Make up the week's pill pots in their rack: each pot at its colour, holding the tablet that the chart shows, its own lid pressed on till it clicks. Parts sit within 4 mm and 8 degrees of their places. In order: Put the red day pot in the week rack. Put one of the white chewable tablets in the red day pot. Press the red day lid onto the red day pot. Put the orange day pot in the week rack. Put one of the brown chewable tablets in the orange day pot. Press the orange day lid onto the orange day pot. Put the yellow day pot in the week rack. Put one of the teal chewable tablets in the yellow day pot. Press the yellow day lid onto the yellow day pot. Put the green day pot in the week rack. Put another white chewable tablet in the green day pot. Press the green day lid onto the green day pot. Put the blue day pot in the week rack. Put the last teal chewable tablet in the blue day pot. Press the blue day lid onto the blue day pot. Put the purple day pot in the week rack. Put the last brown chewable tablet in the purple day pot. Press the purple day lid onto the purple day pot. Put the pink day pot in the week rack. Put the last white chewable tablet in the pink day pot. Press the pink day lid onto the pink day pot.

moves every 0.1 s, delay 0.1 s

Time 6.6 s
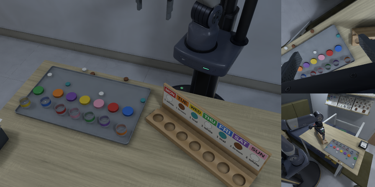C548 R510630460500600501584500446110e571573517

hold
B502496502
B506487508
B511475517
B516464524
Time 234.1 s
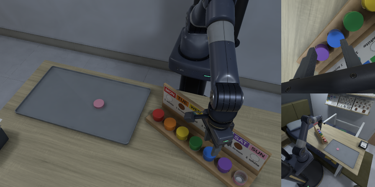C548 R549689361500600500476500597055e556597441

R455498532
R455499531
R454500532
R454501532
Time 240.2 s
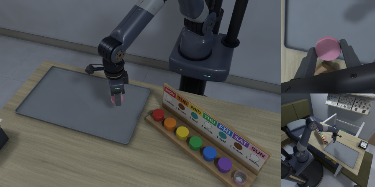C548 R478692410500600500476500597045e527590464

R545493470
R545494470
R545495471
R544496471
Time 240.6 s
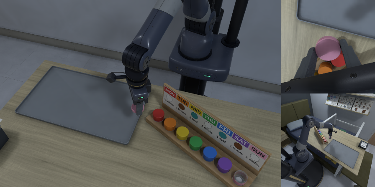C548 R500689395499600500476499597045e538588459

R545497470
R545497470
R544496471
R544496471
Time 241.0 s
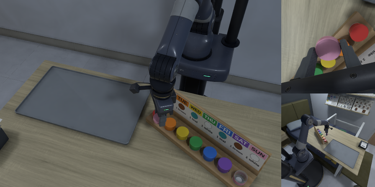C548 R517688384499600500476499597045e544590454

R545497470
R545497470
R544498471
R545499470
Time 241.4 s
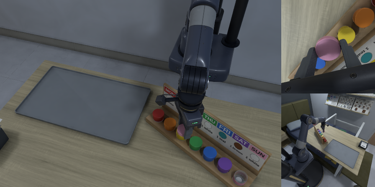C548 R536686370499600500476499597045e552593446

R544500471
R544502471
R545504470499500499500
R544507471
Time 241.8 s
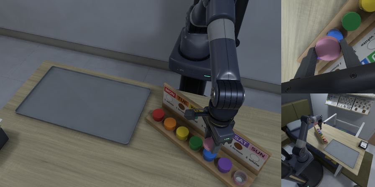C548 R558687355499600500477499597045e562604435

R543512472
R537520476
R529527480
R516527489
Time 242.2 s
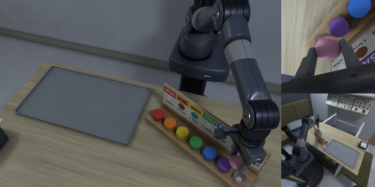C548 R574693344500600500477500597045e568614427

R506523497
R501513501
hold
hold
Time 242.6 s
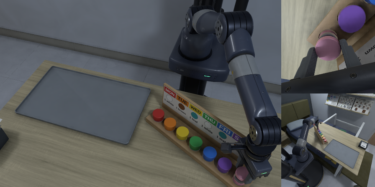C548 R579703341500600500477500597045e571621423

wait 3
R498498502
R497498502
hold
hold
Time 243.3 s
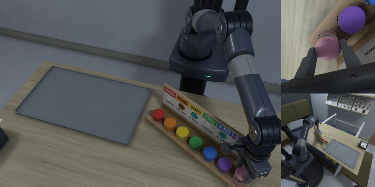C548 R578702341500600500477500597045e571621423

hold
R500503501
R500506501
R500508501
R500508502
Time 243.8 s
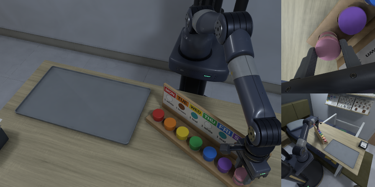C548 R578704341500600500477500597045e571622423

R499508502
R499508501
R499507501
R499509501
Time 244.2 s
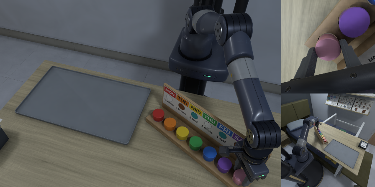C548 R578707341500600500477500597045e571623422

R500509501
hold
hold
hold
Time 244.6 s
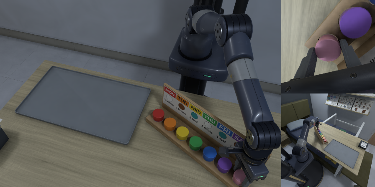C548 R578708341500600499477501597045e571623422

R499500502
R499494502
R499493501
hold
hold
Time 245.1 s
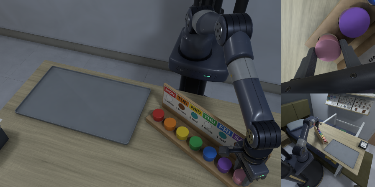C548 R578707341500600500477500597045e571623422

hold
R500502502
R500504502500500500515
R500503501500500500505
hold
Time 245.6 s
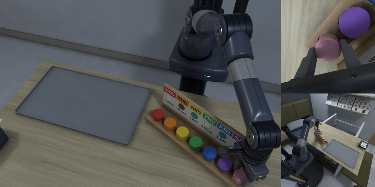C548 R578708341500600500477500597049e571623422

hold
hold
hold
R499486501
R499473501
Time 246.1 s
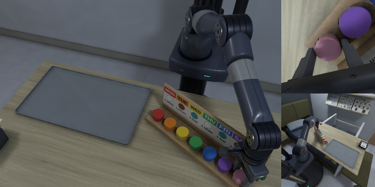C548 R578706341500600500477500597050e571622423

R498462501
R496457501
R492453500
R489453499500500500520
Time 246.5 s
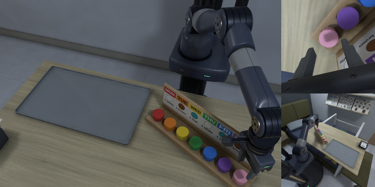C548 R577688341500600500477500597050e570617425

R489461499
R490471499
R493484500
hold
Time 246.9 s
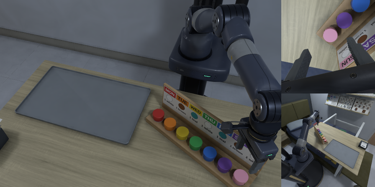C548 R573676340500600500477500597070e568617426

hold
hold
hold
hold
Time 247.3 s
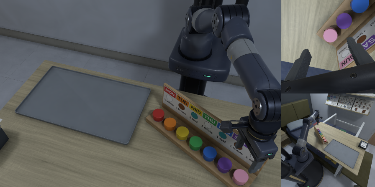C548 R573676340500600500477500597070e568617425

hold
hold
hold
hold
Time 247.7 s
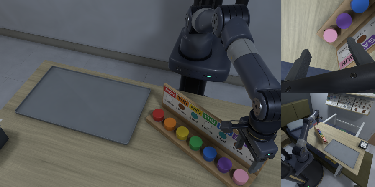C548 R573676340500600500477500597070e568617425

done
